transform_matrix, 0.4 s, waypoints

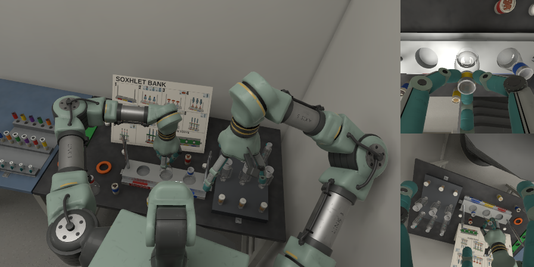R 310 -51 431, 0 0 -100, 0 100 0, 142, tips 0 -82 147, 71 41 147, -71 41 147. L 471 187 135, 0 0 -100, 64 -77 0, 20, tips 0 17 146, 16 -9 146, -15 -9 146. Base. Camera -122 -49 1008, 66 14 -74, 31 -95 10
right matrix: -1.000 0.000 -0.002 0.310 0.000 1.000 -0.002 -0.051 0.002 -0.002 -1.000 0.431; gripper: 0.142; thumb: 0.000 -0.082 0.147; index: 0.071 0.041 0.147; middle: -0.071 0.041 0.147
left matrix: 0.772 0.636 0.000 0.471 0.636 -0.772 -0.002 0.187 -0.001 0.001 -1.000 0.135; gripper: 0.020; thumb: 0.000 0.017 0.146; index: 0.016 -0.009 0.146; middle: -0.015 -0.009 0.146
base: 0.000 0.000 0.000

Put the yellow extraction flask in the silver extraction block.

right matrix: -1.000 0.000 -0.001 0.310 0.000 1.000 -0.001 -0.051 0.001 -0.001 -1.000 0.431
left matrix: 0.772 0.636 0.001 0.473 0.636 -0.772 -0.002 0.186 0.000 0.003 -1.000 0.114; gripper: 0.005; thumb: 0.000 0.011 0.143; index: 0.007 -0.004 0.141; middle: -0.007 -0.004 0.142
